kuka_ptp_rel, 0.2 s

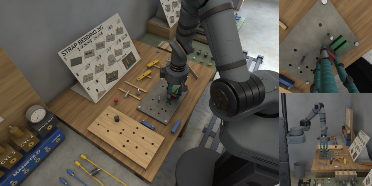R joints -44 89 39 135 -2 7 -34, 362 -79 38, 0 0 -100, -22 -98 0, 44. Torso joints 863. Base. Camera 298 487 741, 25 -58 -77, -93 -37 -2

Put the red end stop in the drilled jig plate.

PTP_REL {A1 -0.16, A2 0.17, A3 1.10, A4 -0.21, A5 0.25, A6 -1.03, A7 0.26}
GRIP(35.0)
